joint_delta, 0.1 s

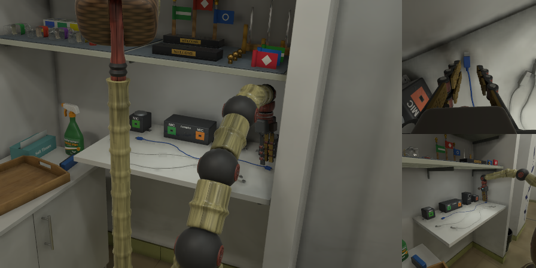R joints 17 36 16 49 -7 81 111, 727 -253 47, -8 -10 -99, -79 61 1, 34. Torso joints 24. Base. Camera -861 -11 770, 93 2 -37, 4 -100 5

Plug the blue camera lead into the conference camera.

R500505500497500500505491 B500500500
